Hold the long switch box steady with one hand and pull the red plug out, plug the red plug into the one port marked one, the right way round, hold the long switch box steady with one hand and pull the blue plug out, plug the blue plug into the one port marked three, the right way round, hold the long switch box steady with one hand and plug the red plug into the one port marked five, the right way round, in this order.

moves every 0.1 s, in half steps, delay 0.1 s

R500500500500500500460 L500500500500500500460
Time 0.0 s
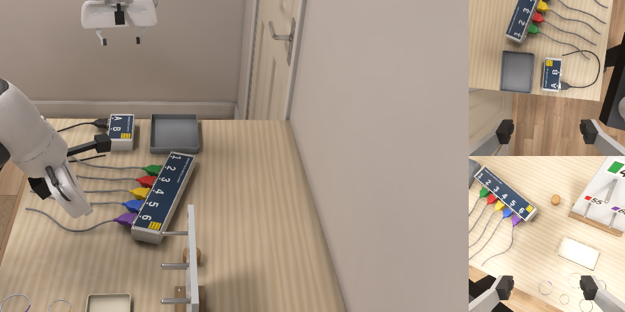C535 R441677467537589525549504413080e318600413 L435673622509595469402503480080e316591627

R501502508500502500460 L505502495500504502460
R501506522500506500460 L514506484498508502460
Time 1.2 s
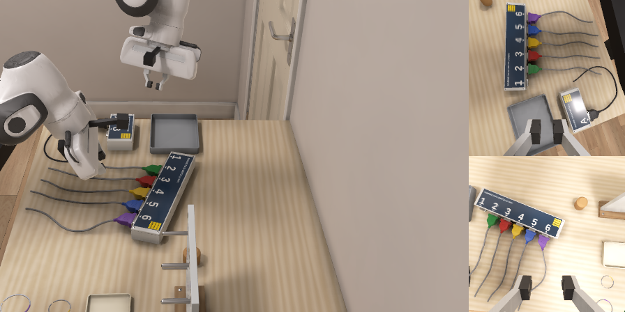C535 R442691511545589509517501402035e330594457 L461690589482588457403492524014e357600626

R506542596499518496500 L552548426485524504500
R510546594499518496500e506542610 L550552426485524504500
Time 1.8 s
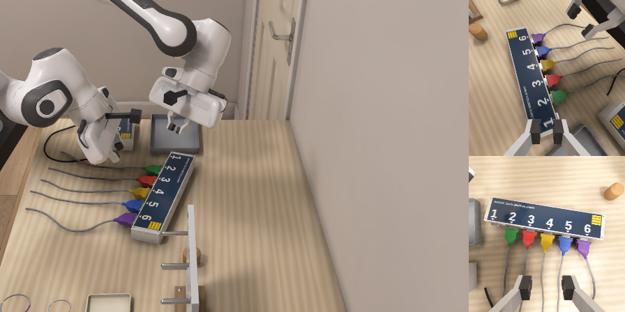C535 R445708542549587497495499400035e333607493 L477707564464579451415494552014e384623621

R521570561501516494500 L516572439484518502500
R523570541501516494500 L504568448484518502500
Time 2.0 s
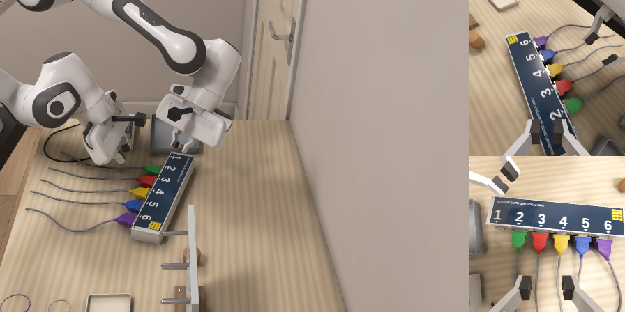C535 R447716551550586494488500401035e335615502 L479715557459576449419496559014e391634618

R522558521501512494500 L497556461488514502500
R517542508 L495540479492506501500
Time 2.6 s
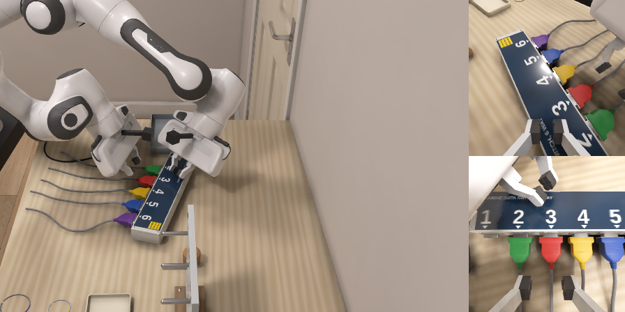C535 R452728555552585489480500402035e339629512 L478727549453571447425500566014e397649615

R502500498 L500500500
R504502497 L497508496
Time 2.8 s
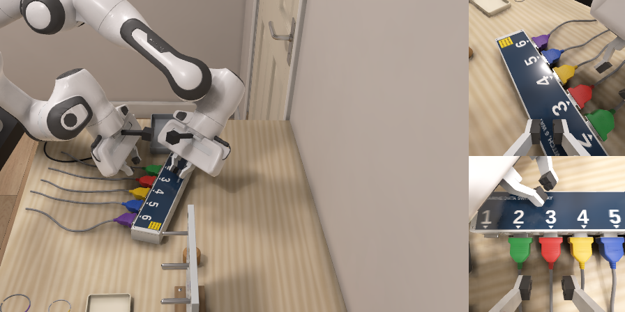C535 R452728555552585489480500402035e338628512 L478726549453571447425500566014e397649615

R509504495 L495516491
R515508492500498500500 L495516493
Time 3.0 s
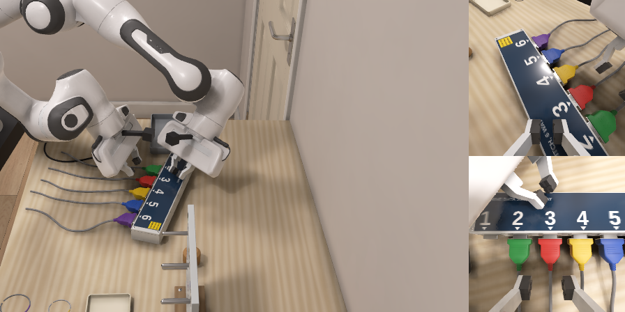C535 R452728555552585489480500402035e339629512 L478728549453571447425500566014e397649615

R522512489 L498510498
R522516489 L502506500
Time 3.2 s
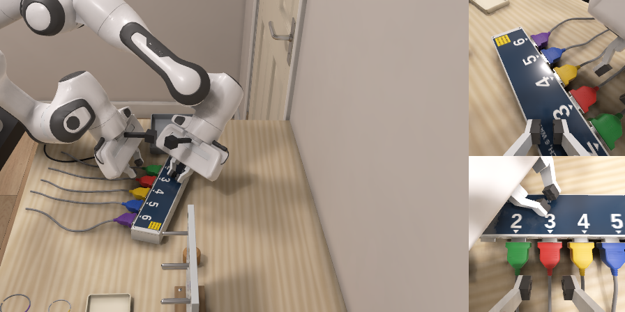C535 R454729554552585490481500402035e340629512 L477729548453571447425500566014e397649614

R519518494 L502506500
R517522496 L500506500
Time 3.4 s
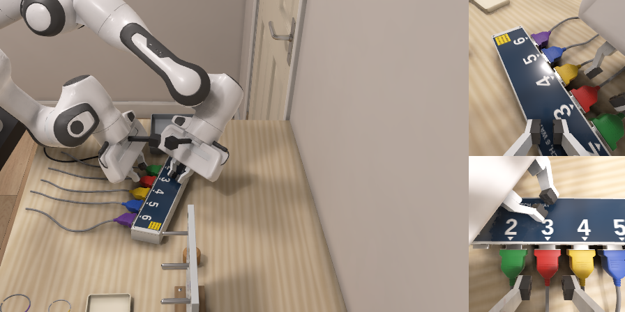C535 R456731553552585490481500402035e342631512 L478730548453571447425500566014e397650614

R517524496 L502510500500498500500
R512518498 L502512500
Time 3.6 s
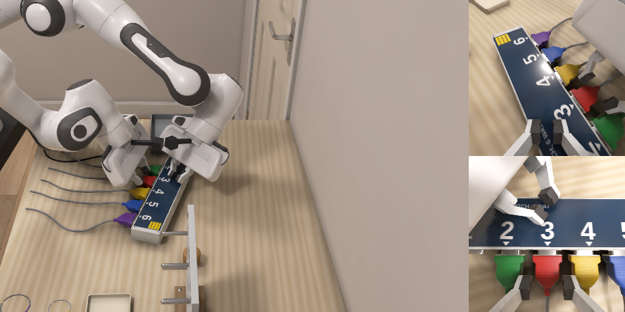C535 R458734552552585490481500402035e344633512 L478730548453571447425500566014e397650614

R506512499 L502514500500500500500
R504508499 L502518500
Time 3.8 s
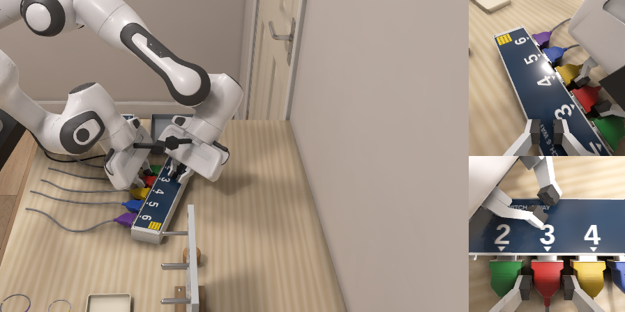C535 R459735552552585490481500402035e346634512 L478730548453571447425500566015e397650614

hold
L502520500
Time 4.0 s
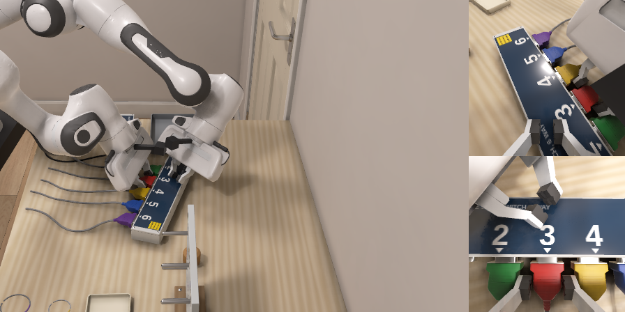C535 R460736552552585490481500402035e346635512 L478730548453570447425500566015e397650614

R500500500500500500464
hold
hold
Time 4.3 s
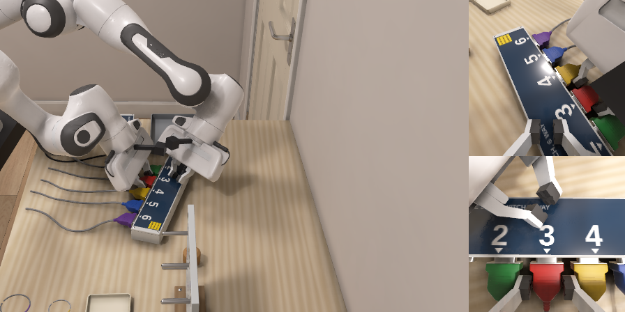C535 R460736552552585490481500402035e346635512 L478730548453570447425500566015e397651614

hold
hold
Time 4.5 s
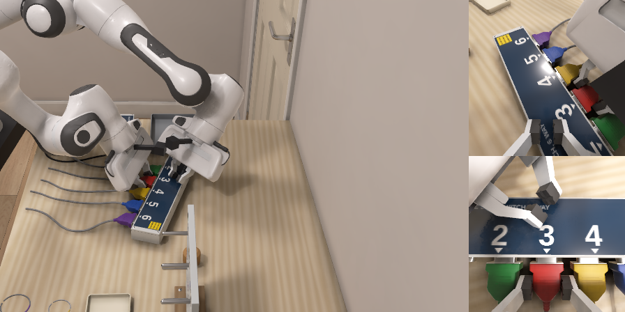C535 R460736552552585490481500402030e346635512 L478730548453570447425500566015e397651614

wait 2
R498500502
R494500503
R490500503e487500506
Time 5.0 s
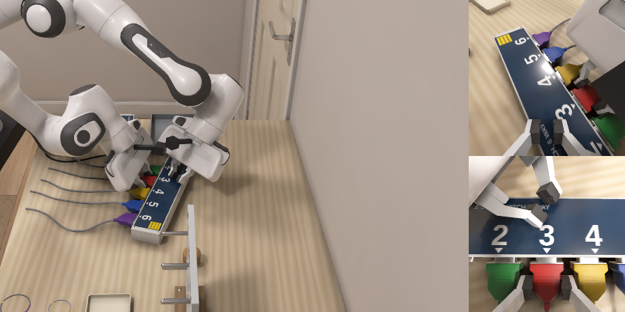C535 R460736552552585490481500402030e346635512 L478730548453570447425500566015e397651614

R487500504
R485500504
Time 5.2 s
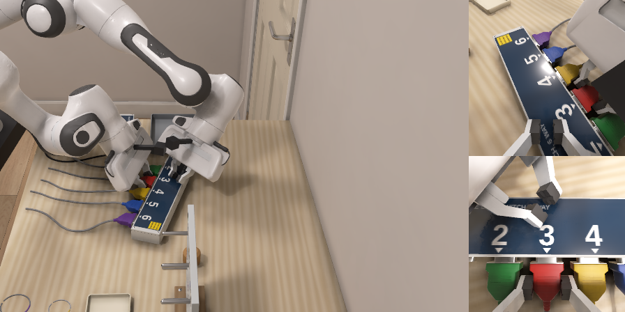C535 R460736552552585490481500402030e346635513 L478730548453570447425500566015e397651614

R483500504
R481500506
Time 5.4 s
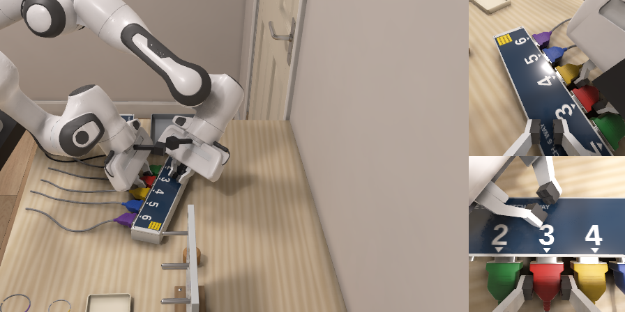C535 R459736552552585490481500402030e345635513 L478730548453570447425500566015e397651614

R481500506
R479500505
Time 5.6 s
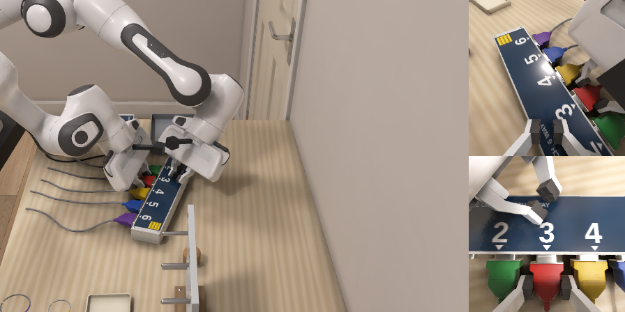C535 R458736552552585490481500402030e345635513 L478730548453570447425500566015e397651614

R488500502
R494502499
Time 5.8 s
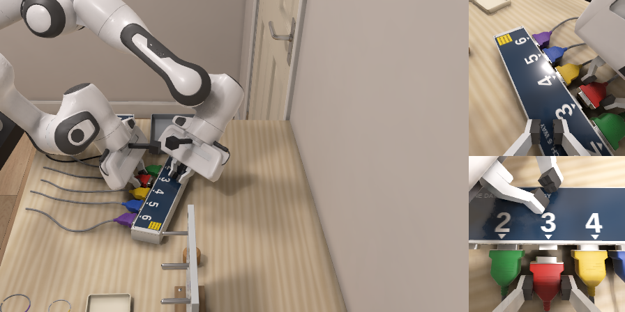C535 R456736553552585490481500402030e343634514 L478730548453570447425500566015e397651614

R492502503
hold
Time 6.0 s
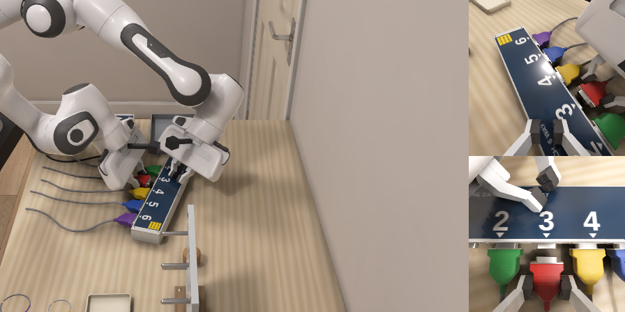C535 R455736553552585490481500402030e343634514 L478730548453570447425500566015e397651614

hold
hold
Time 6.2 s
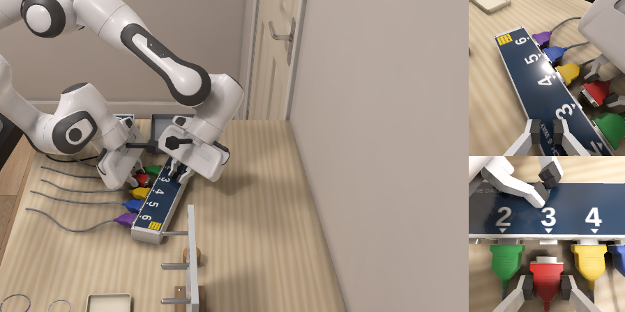C535 R455736553552585490481500402030e342634514 L478730548453570447425500566015e397651614

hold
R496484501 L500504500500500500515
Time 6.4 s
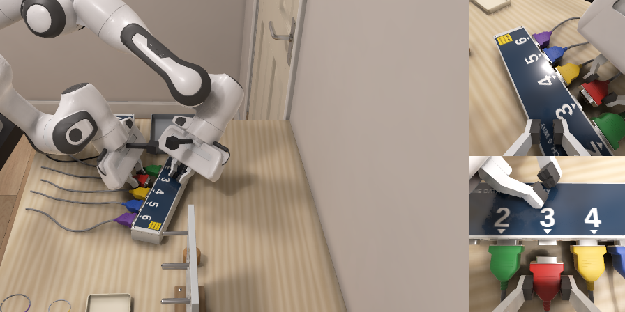C535 R455736553552585490481500402030e342634514 L478730548453570447425500566015e397651614

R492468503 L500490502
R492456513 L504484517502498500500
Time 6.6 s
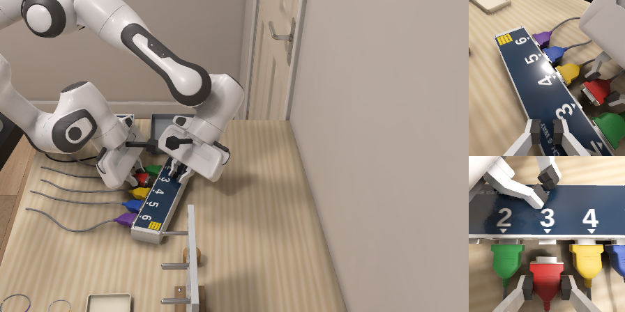C535 R454734553552585490481500402030e342633513 L478730548453570447425500566014e397651614

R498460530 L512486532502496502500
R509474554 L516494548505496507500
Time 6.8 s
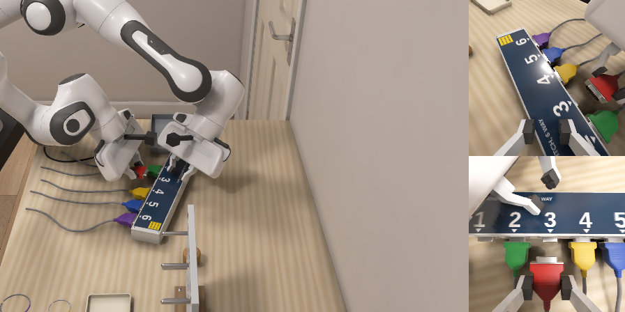C535 R453729555552585490481500402031e340630512 L479727550454571447424499565030e397649615

R517488571 L517496557507494509500
R523498577e515548522 L519496561507492509500
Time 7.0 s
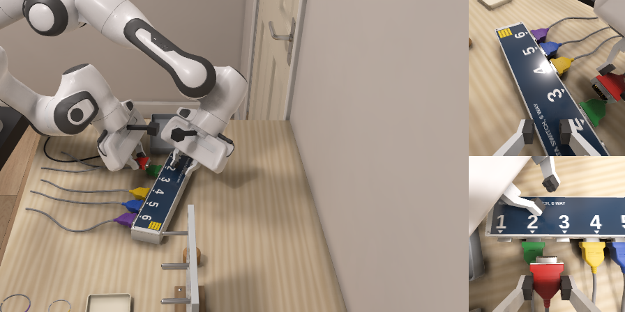C535 R455727562551585489480500402030e340631513 L481727556452571448423495564030e397650616

R523504577 L518500563507492511500
R521522557 L517506557507494511500
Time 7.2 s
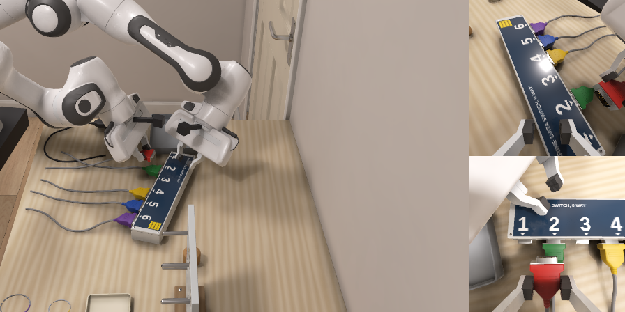C535 R457727571551585489480499402030e342636515 L483727563452570448421491561030e398652619

R520534533 L514506550509494511500
R516540514 L508510531507494509500
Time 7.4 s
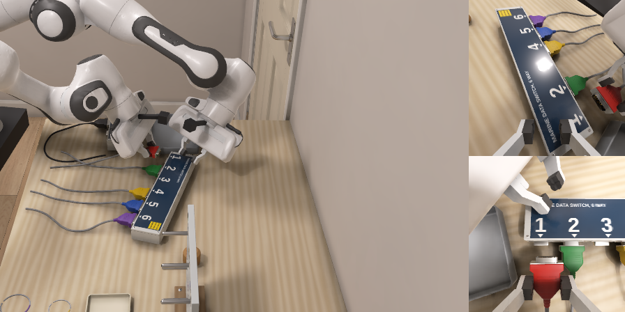C535 R460729576551585489480499402030e345642517 L485727569450570449420486558030e399655620

R512538503 L504514515505494507500
R506524497 L501510504503498504500
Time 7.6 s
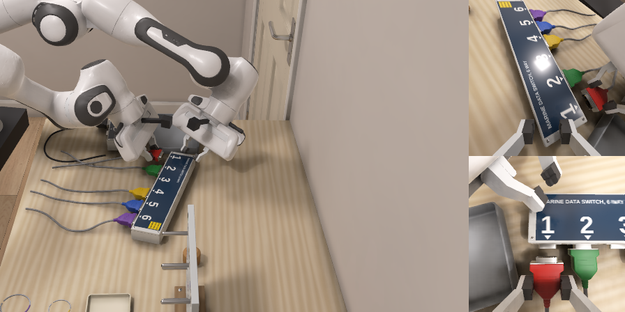C535 R461734577552585489480499402030e347647517 L486728572449570449419482556030e400658621

L500504502502500502500
hold
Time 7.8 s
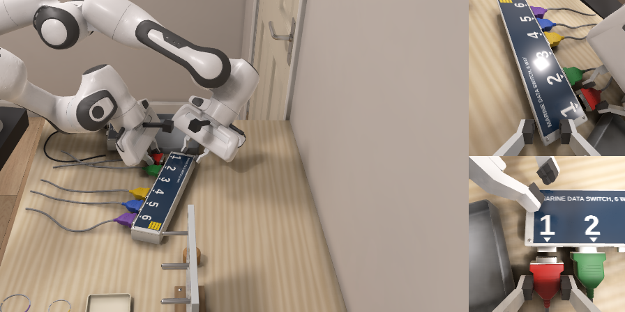C535 R462736577552585490481500402030e348649518 L486729572449569449419480555030e400661621

hold
R502500500501502506500 L500504500
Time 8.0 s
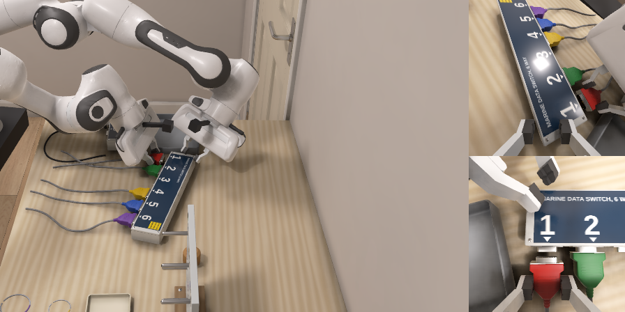C535 R462736577552585490481500402030e348649518 L486729572449569449419480555030e400661621

R506500499502502514500 L500508500
R510500497 L498510502
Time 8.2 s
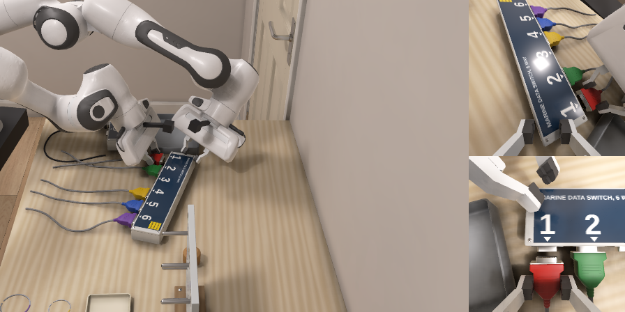C535 R462736577549587490480500402030e349649517 L486730572449569449419480555030e400661621

R510500497501500504500 L494508501
R508500499 L494508501
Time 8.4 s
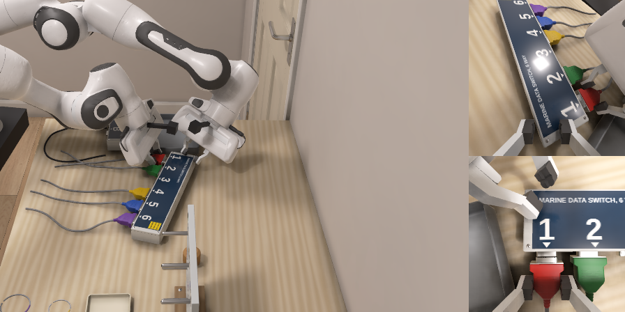C535 R463736577546588490480500402030e352649516 L485730573449569449419480555030e400661621

R512500498 L494510499
R514500498 L494512501
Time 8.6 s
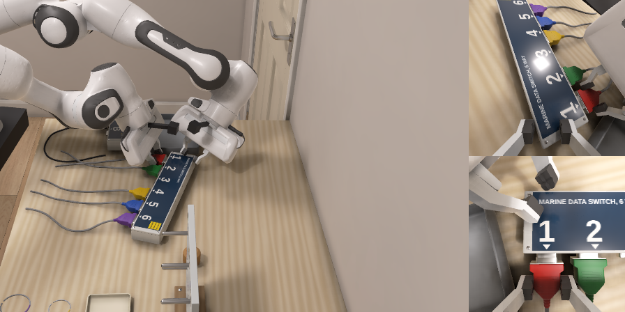C535 R463736577545589490480500402030e352649515 L485730572449569449419480555030e400660621

R521500497 L492512503
R523500495 L490514503
